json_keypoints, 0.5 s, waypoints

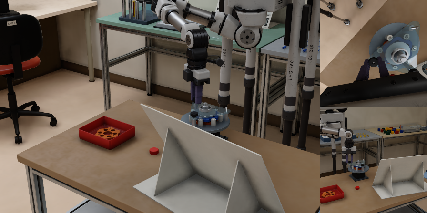R 611 -23 917, 0 0 -100, 53 85 0, 24. Base. Camera 2000 778 1591, -75 -52 -40, -56 83 -1
{"arm": {"points": [611.1, -23.4, 1037.4, 599.6, -41.8, 917.3, 623.0, -4.5, 917.4]}, "base": [0.0, 0.0, 0.000]}

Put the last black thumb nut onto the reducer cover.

{"arm": {"points": [611.0, -23.4, 1049.4, 596.6, -47.0, 929.3, 625.9, 0.6, 929.5]}, "base": [-0.1, -0.1, 0.000]}
